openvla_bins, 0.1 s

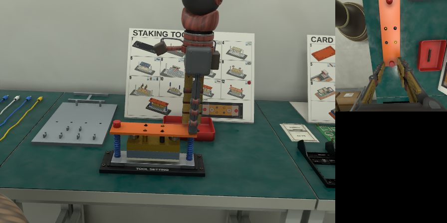R 58 21 775, -4 92 39, 1 -39 92, 40. Camera 1246, 4 -92 -39

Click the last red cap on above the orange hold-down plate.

128 128 128 128 128 128 87
